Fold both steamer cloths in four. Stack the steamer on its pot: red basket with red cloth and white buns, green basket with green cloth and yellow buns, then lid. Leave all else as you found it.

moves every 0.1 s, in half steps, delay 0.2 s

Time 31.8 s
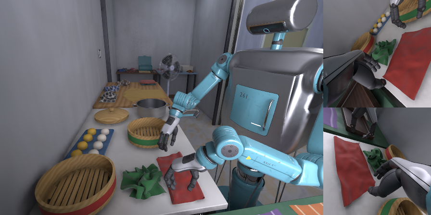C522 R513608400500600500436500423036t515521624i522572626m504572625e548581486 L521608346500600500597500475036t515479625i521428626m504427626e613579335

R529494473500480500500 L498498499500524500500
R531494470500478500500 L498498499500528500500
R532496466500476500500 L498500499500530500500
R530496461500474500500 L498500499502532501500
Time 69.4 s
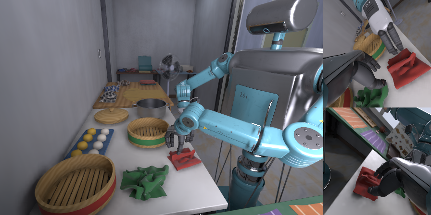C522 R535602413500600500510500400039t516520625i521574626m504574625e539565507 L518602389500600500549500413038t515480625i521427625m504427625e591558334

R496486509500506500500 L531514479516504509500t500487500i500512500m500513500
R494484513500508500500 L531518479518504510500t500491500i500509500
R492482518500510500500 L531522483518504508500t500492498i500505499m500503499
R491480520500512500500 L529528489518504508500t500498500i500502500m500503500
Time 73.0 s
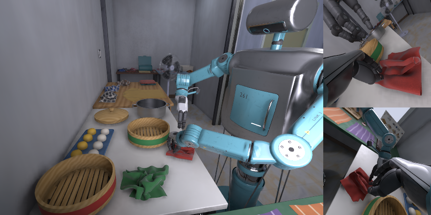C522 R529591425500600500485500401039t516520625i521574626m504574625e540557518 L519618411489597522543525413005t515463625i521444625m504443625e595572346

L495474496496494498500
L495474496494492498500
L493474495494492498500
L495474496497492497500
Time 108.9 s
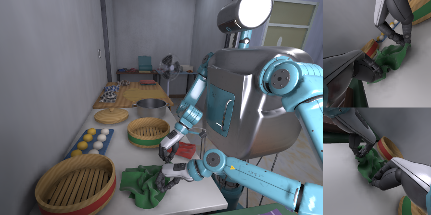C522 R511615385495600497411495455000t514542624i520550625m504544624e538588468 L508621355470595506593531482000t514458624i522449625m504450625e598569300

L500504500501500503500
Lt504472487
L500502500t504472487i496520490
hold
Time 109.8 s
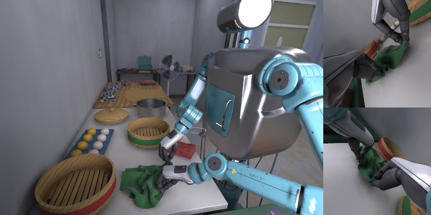C522 R511615385495600497411495454000t514542624i520550625m504544624e538588468 L507623356466594507592535482000t515454624i523450625m507452627e600570301

R490496513499496502500 L502502494
R488496517499496502500 L502502494
R485496520499496502500 L503502493
R482494521499494502500 L503502493
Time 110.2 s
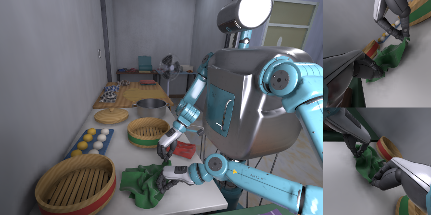C522 R509614387495600497412494452000t514542624i520550625m504544624e536588471 L507623355466594507592535482000t515454624i523450625m507452627e600570301

R481494524499494502500 L503502493
R480492526499494502500 L504502491
R482494527499494502500 L504502491
R483494525499494502500 L504502491
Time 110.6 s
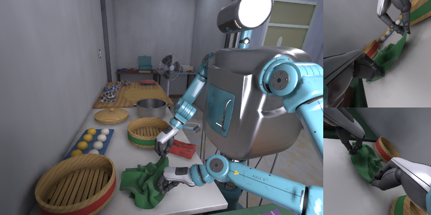C522 R506613392494600496414493449000t514542624i520550625m504544624e535587477 L508623354466594507592535482000t515454624i523450625m507452627e601569300

R483494523497494501500i499482491e486488531 L503502493
R484494521 L503502493
R486496518499496502500 L503502493
R489496515
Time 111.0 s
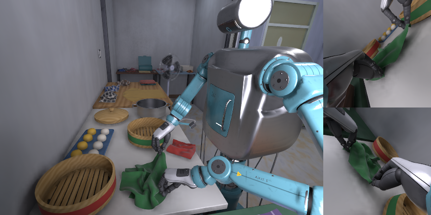C522 R502612397493600495417491446000t514542624i520550625m504544624e533586483 L509623352466594507592535482000t515454624i523450625m507452627e602567299

R491496511499496502500 L502502494
R492498509
R492498509500498500500 L502502496
R495498507
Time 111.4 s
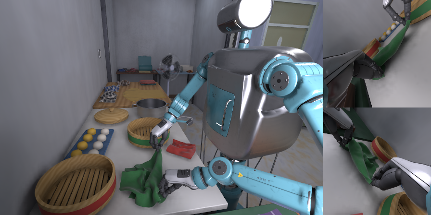C522 R500611400492599494418490444000t514542624i521550625m504544624e531584488 L509623351466594507592535482000t515454624i523450625m507452627e602567298

hold
hold
hold
hold
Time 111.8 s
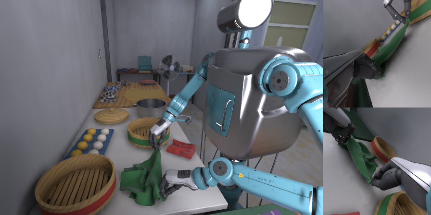C522 R498611402492599494419490443000t514542624i521549625m504544624e531584489 L509623351466594507592535482000t515454624i523450625m507452627e603566298

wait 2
L503502499
R503498499 L507502499499500497500
L511502500
R503498497 L514502502499498497500
R503498497 L520500504500498496500
R505496498 L523500503500498496500
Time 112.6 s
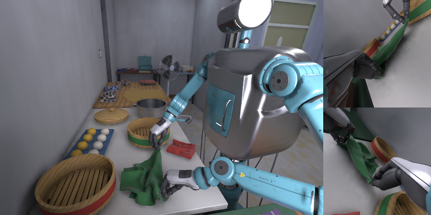C522 R499610402492599494419490443000t514542624i521549625m504544624e531584489 L511623351467594506593533482000t515454624i523450625m507452627e603566298

R506496496 L524502504500498496500
R508496497 L529502504498498495500
R508496497 L531502505499498493500
R506496496 L529502504
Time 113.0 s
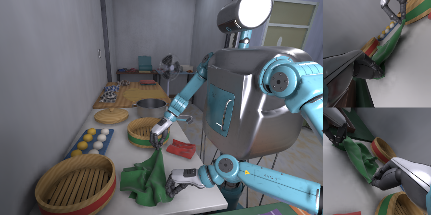C522 R500610401492599494419490443000t514542624i521549625m504544624e531584488 L516623352470595505594531484000t515454624i522451625m507452627e605565297

R506496496 L527502503500498496500
R506496496 L525502502500498496500
R505496498 L521502502500500496500
L516502503500500496500
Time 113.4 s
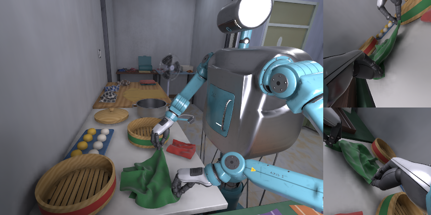C522 R501609400492599494419490443000t514542624i521549625m504544624e531584487 L522622352473596504595527485000t515454625i522451625m507452627e608563297

R503498499 L512502503
L510502502499498497500
L506502501
L502502501501500498500
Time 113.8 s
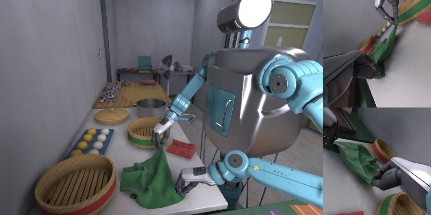C522 R502608400492599494419490443000t514542624i521549625m504544624e531585487 L525622353475597504596525485000t515454625i522451625m507452627e609562296

hold
L500502500
hold
L500502500501498503500t503476489i497516492m498509494
L497500501501496507500t502493496i498504497m498498497
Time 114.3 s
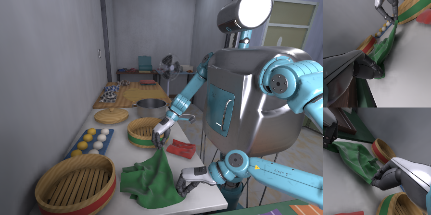C522 R502608400492599494419490443000t514542624i521549625m504544624e531585487 L526622353476597504596524485000t515454625i522451625m507452626e609562296

L496498500500492511500t501511500i500489500m498486499
L494496499501492513500t502519500i501484500m499483500
L494498499501492513500t501518501m500488500e517514516
L496498500501492513500t500513500i499490500m500491500
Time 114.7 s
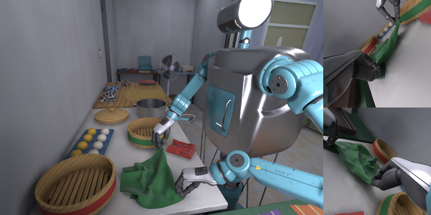C522 R502608400492599494419490443000t514542624i521549625m504544624e531585487 L525622352471596503595529489000t514457624i522445625m505444625e612563298

L496500500501492513500t500511501
L496500500501492513500t500510501
L496500500501492513500t500509501
L494500499501492513500
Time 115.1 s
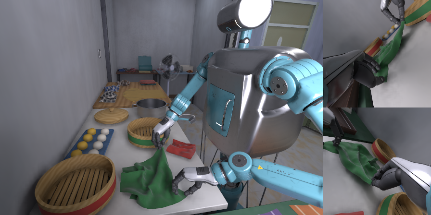C522 R502608400492599494419490443000t514542624i521549625m504544624e531584487 L523621353461592502592539494024t515471624i521432625m504433625e616566301

L494502499501492513500t500506501
L494502499501492513500
L496502500500492511500
hold
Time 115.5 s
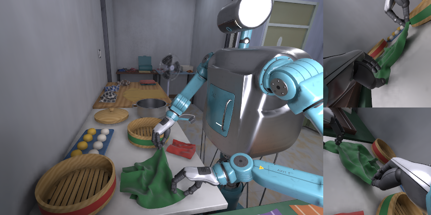C522 R502608400492599494419490443000t514542624i521549625m504544624e531584487 L522620352453588500588547499029t515476624i521432625m504432625e620569306

Lt500502500
hold
Lt500501500
Lt500501501
L498504499501500494500t500500501
L496504498501500487500
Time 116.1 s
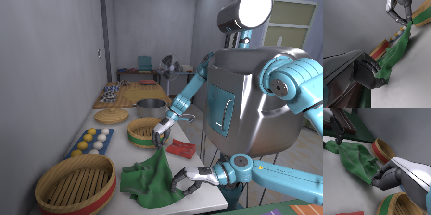C522 R502608400492599494419490443000t514542624i521549625m504544624e531584487 L522620352450587499587550502029t515476624i521432625m504432625e622571309

L494506499501498483500
L494506499501498478500
L494506499501498472500
L492508499501498468500
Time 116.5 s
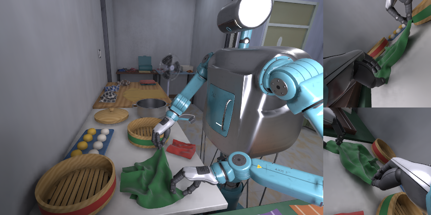C522 R502608400492599494419490443000t514542624i521549625m504544624e531584487 L521620352456590499590544503027t515474625i521432625m504432625e619571307

L492508499502498466500e441500481
L494508499502500466500e443500486
L494508499501500468500e450504494
L496508500500500474500t500504501e459506500
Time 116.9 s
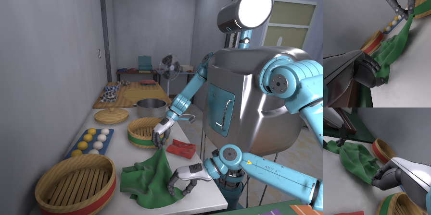C522 R502608400492599494419490443000t514542624i521549625m504544624e531585487 L521621352476597499597524505026t515473624i521432625m504432625e609571304

L496508500501498478500
L498506499501498483500
L500506500t501504500
hold
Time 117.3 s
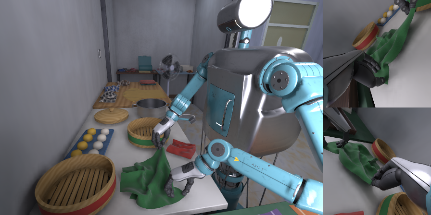C522 R502608400492599494419490443000t514542624i521549625m504544624e531585487 L520622352495600500600505505026t515473625i521432625m504432625e600572303

Lt501504500
hold
hold
Lt500501500i500501500
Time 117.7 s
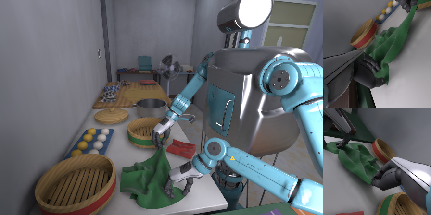C522 R502608400492599494419490443000t514542624i521549625m504544624e531585487 L520623352499600500600501506028t515475624i521432625m504432625e599573303

Lt500495499i500503499m500501499
Lt500492499i500505499m500502500
Lm500502500
Lt501494499m500502500
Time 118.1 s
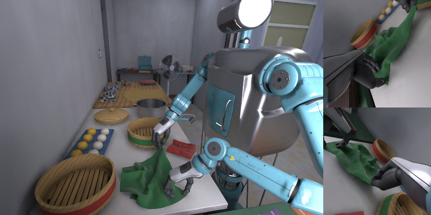C522 R502608400492599494419490443000t514542624i521549625m504544624e531585487 L520623352499600500600501506027t515475624i521433625m504432625e599573303

Lt500498500m500502500
hold
Lt500502501i500499501
Lt500501500i500501500m500501500
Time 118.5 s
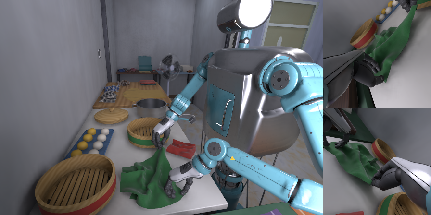C522 R502608400492599494419490443000t514542624i521549625m504544624e531585487 L520623352499600500600501506016t515467623i521437624m504435625e599573303

Lt501492498i500507499m500504499
Lt502482494i500513496m500507498
Lt502478492i499514495m500508497
Lt502483493i499511496m500507498
Li499508497m500505499
Lt502490496i500510497
